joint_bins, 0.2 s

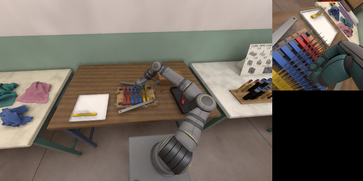R joints 53 81 97 90 -47 75 -59, 480 96 93, -2 4 -100, -8 100 4, 4, tips 13 29 104, 17 46 106, 3 46 105. Torso joints 508. Base. Head -4 50. Camera 17 153 636, 64 -5 -77, -7 -100 0

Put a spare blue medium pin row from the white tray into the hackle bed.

128 128 128 128 128 128 128 0 128 123 130 128 131 129 128 130 129 128 128 128 128 128 128
